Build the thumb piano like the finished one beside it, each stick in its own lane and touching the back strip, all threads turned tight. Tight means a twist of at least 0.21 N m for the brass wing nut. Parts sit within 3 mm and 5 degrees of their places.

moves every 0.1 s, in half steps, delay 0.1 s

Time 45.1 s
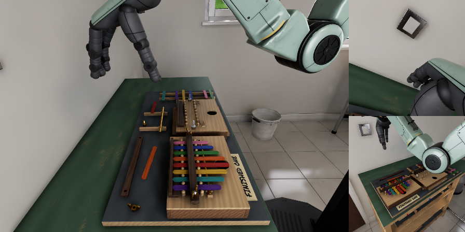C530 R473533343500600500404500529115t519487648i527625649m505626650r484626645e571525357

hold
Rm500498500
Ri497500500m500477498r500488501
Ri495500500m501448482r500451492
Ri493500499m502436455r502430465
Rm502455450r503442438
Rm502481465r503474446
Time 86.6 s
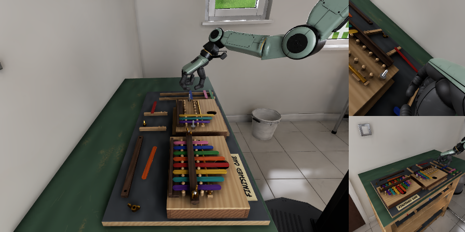C530 R517595467500600499401500490007t522538629i524576631m508553589r487549580e601530410

R498522519504516501500
R499510504
R498502499502500501500
hold
R500500500
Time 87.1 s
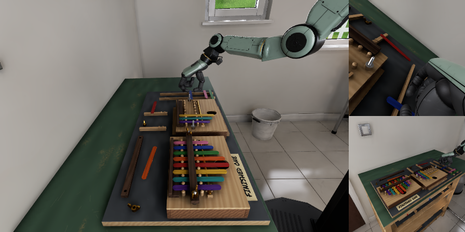C530 R517599471500600500400500500007t522538629i524576631m508553589r487549580e601530410

R500510500
R497526500501502498500
R496534499
R498530499
R500522500
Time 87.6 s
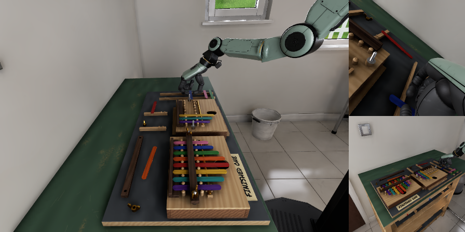C530 R516604471500600500400500500007t522538629i524576631m508553589r487549580e600530411

hold
hold
Rt500501500i500499500
Rt500504500i500495500
hold
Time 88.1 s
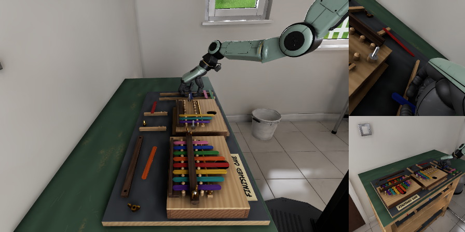C530 R516606471500600500400500500005t522539629i524574630m508553589r487549580e600529411

Rt500504500i500496501
Ri500496501
Rt500503500i500496501
Rt500499499i500499499
Rt501502498i501498498m500500498r500500498
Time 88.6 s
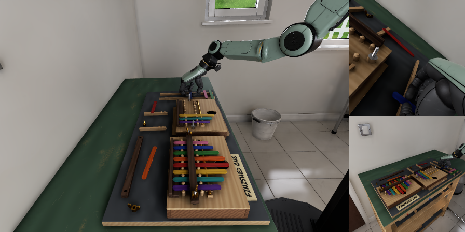C530 R516606471500600501400500500000t522541630i524569631m508553589r487549580e600529411

R501500498t501503497m500500496r500500496
R502480497500498500500t501504498i501497499
R502458494500494500500m500500496r500500496
R503436484500480500500m500500496r500500497
R504426470500466500500m500500496r500500497
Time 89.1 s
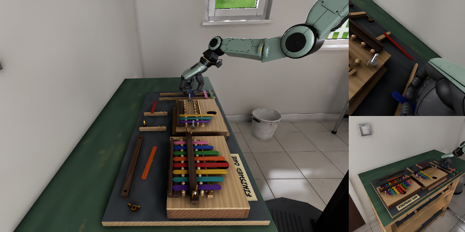C530 R517600469500600501400500496001t522542628i525570630m508553584r487549575e601530410

R507436459498454499500m500500496r500501497
R509452451498446499500
R507466449498442499500m500501497r500501498
R508478448498442499500
R508488448497442500500r500501498
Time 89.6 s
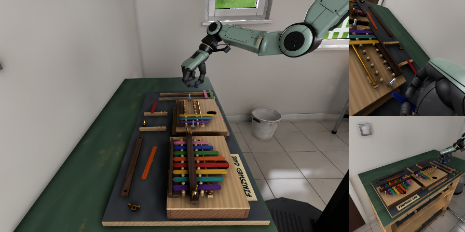C530 R519586457500600501413500451001t522542628i525570630m508553578r487550571e599530410

R507494447497440500500
R508498448498440499500
R508502448498440499500
R510508446498442499500
R508512448498442499500
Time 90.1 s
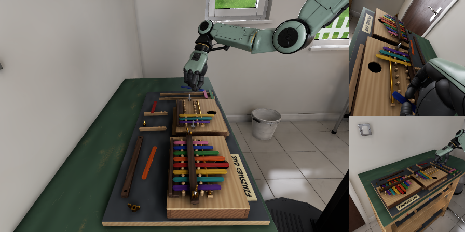C530 R522585442499600501457500410001t522542628i525570630m508554578r487551569e592527411

R508518448498442499500
R507522449498446499500
R504522463500460497500
R503520477500474497500
R503512490500486500500
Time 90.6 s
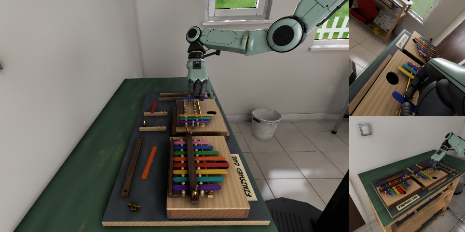C530 R524591430500600500498500400001t522542628i525570630m508554578r487551569e586525408

hold
R500500500
hold
R500502500
R499508502498502499500
R499514502
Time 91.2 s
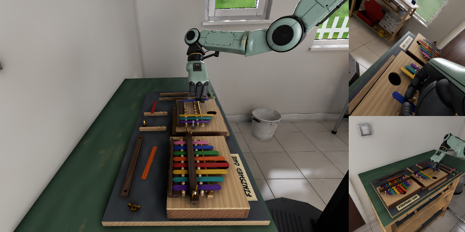C530 R524592430500600500500500400001t522542628i525570630m508554578r487551569e586525408

R499516502
R497514500
R496510499
R496506499
R493504499
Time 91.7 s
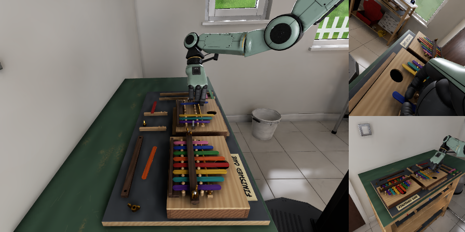C530 R523596430500600500499500400001t522542628i525570630m508554578r487551569e584523409

R492502501
R492500501
R496500499
hold
hold
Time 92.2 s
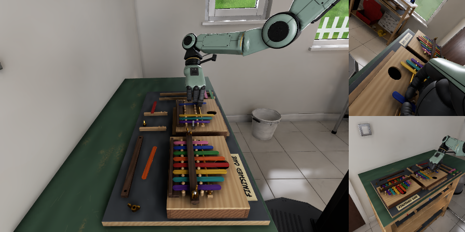C530 R521596430500600500499500400001t523542628i525569630m508554578r487551569e583522410

Rt500502500
Rt500501500i500499500
Rt500499500i500501500
hold
Rt500499500i500502500
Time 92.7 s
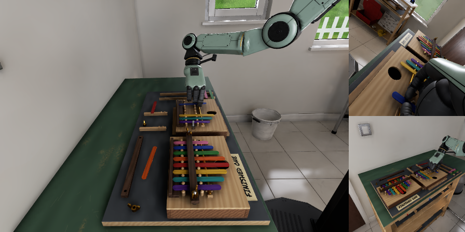C530 R521596430500600500499500400001t523541629i525569631m508554578r487551569e583522410

Rt500496500i499505500m500499505r500499504
Rt500497500m500499508r500499506
Rm500499509r500498508
R499496502m500500506r500499506
R499476504500504500500m500500504r500499504
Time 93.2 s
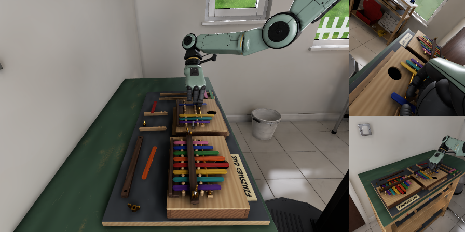C530 R521596430500600500499500400007t522538629i524575630m508552587r487549576e583522410

R504454511500512500500r500500502
R512448527500532500500
R518452545500550500500
R523470554500560500500
R523488557500564500500
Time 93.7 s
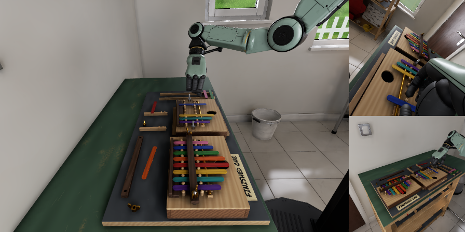C530 R524584438500600500471500404007t522538629i524575630m508552589r487548579e592527410

R522502559500564500500
R522510559500564500500
R522518559500564500500
R522522556500562500500
R522524556502562501500
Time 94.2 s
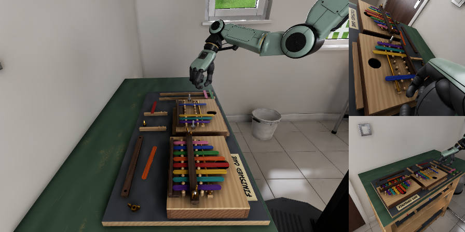C530 R529586452500600499425500434007t522538629i524575630m508552589r487548579e602531410

R523530557502564501500
R522536556503562500500
R519540553503558500500
R514538540503544500500
R510532526503528500500
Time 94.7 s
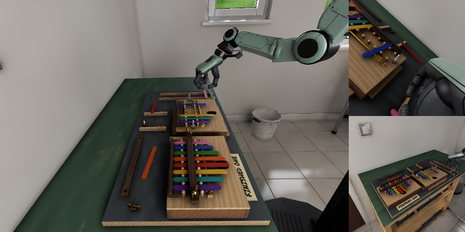C530 R535594468500600499401500487007t522538629i524575630m508552589r487548579e611535405

R506520512503514500500
hold
hold
hold
R497518500
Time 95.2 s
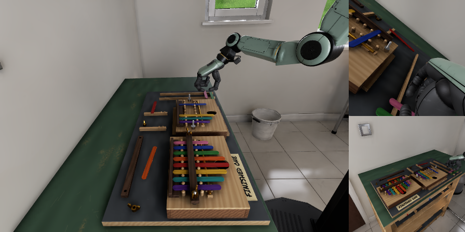C530 R537599471500600500400500500007t522538629i524575630m508552589r487548579e612535403

R494534501500502500500
R497536500
R499528502
R500514500
hold
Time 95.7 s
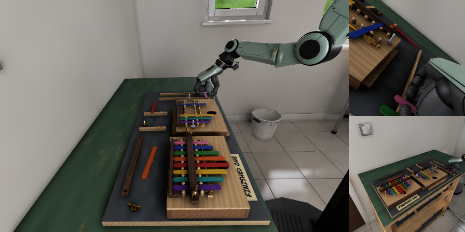C530 R536606471500600500400500501007t522538629i524575630m508552589r487548579e611535404

R501504498
hold
Rt500501501i500499501
Rt500504500i500496500
hold
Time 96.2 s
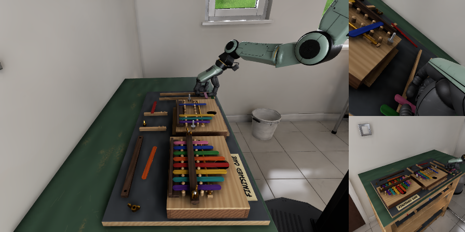C530 R536606471500600500400500501004t522539629i524573630m508552589r487548579e611535404

Rt500504500i500495500
Ri500496501
Rt500499500i500499501
Rt500500499i500499500m500500499
Rt500502498i500498498m500500496r500500497
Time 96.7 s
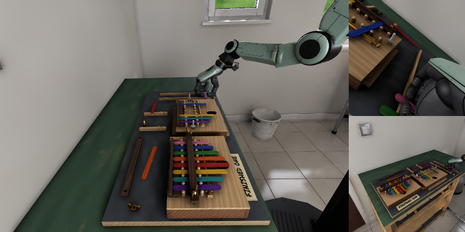C530 R536606471500600500400500501001t522541629i524570630m508552589r487548579e611535404

R501500498r500500496
R501480496500496500500t500504499i500497499m500500496
R498458493500490500500m500500496r500500497
R493440484500476500500m500500496r500500497
R488432470500462500500m500500496r500500497
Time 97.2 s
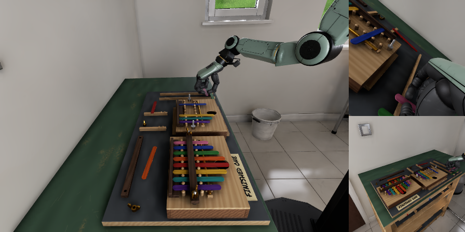C530 R535600470500600500400500495000t522541629i524570630m508553583r487549574e611535404

R484440462500450500500t501504498i501496499m500500496r500501497
R481454457498444499500
R481464457498442499500
R482474455498442499500m500501499r500501498
R482480452497442500500
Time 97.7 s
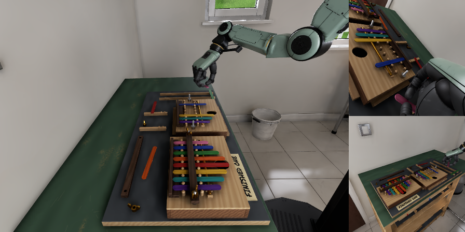C530 R531586458500600501417500444000t522541629i525569631m508553578r487550571e604531409

R481486454497442500500
R481492454498440499500
R482496455498440499500
R482500455498442499500
R482506455498444499500
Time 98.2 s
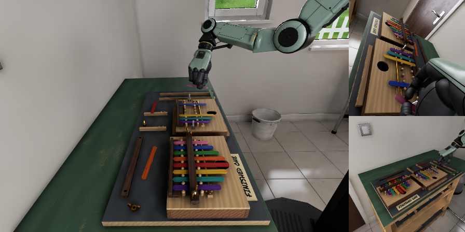C530 R526584445500600500461500408001t522541629i525569631m508554578r487550569e593526413

R482516455498444499500
R484526459500448500500
R490532471500464500500
R494530485500482500500
R497518495500492500500
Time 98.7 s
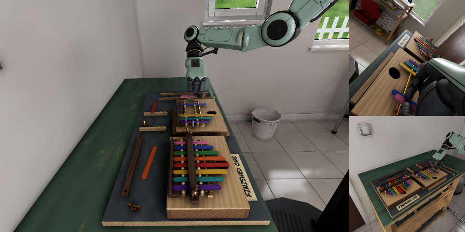C530 R522591436500600500499500400001t522541629i525569631m508554578r487550569e583521413

hold
hold
hold
R502506501500504500500
R502514501500506500500
R502516501
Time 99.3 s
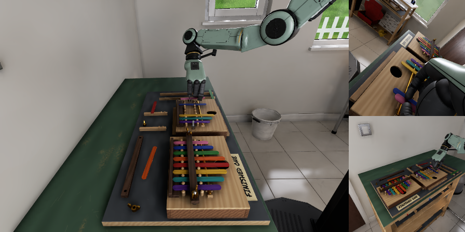C530 R522592436500600500499500400001t522541629i525569631m508554578r487550569e582520413

R500514500500502500500
R497510500
R494506501
R493504499
R492502501
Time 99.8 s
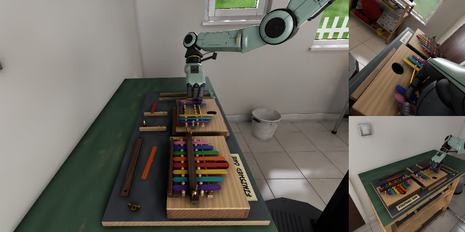C530 R522596436500600500497500400001t522541629i525569631m508554578r487550569e581519414

R492500501
R493498499
hold
hold
hold
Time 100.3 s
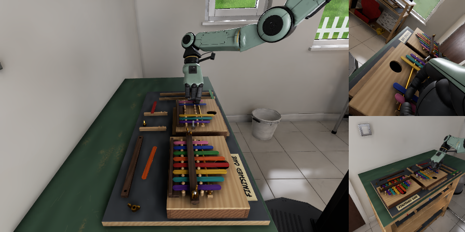C530 R520596436500600500497500400001t523541629i525569631m508554578r487550569e580518414

Rt500502499i500498499
Rt500500499i500499500
Rt500499500i500501500
Rt500499500
Rt500498500i500502500
Rt500496500i499505500m500499505r500499505
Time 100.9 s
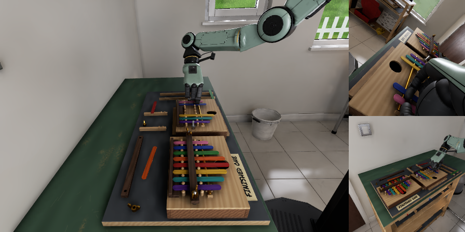C530 R520596436500600500497500400002t523541629i525570631m508554578r487550569e580518414

Rt500497500i499505500m500499508r500499507
Rm500499509r500499507
Rr500499505
Rm499500504r500499503
R502488501500502500500r500500502
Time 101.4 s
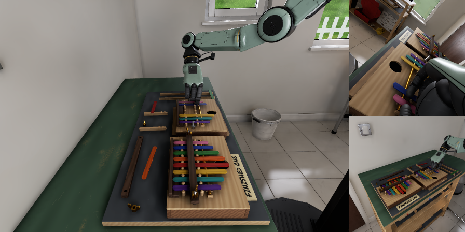C530 R520596436500600500497500400007t523537629i524575631m508552588r487548578e580518414

R503464505500506500500
R512450517500520500500r500500501
R523448532500542500500
R532462543500556500500
R534480547498562499500
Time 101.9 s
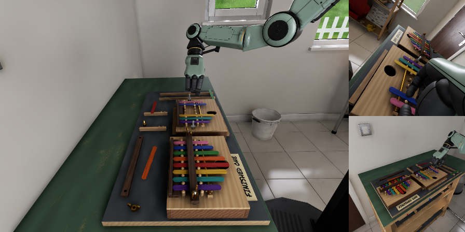C530 R523585441500600501475500403007t523537629i524575631m507552589r487548580e590525413

R535496549497562500500
R534506550500562500500
R534514550500564500500
R534518547502564501500
R534524547502562501500
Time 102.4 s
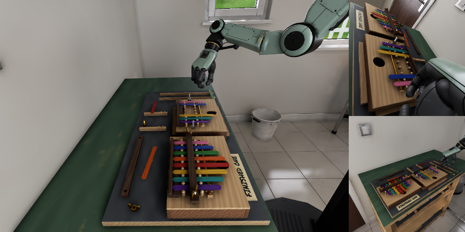C530 R533586455500600499424499435007t523537629i524575631m507552589r487548580e605532409

R535528549500562500500
R535534549501562498500
R534538547503562500500
R527538540503552500500
R519534528503534500500
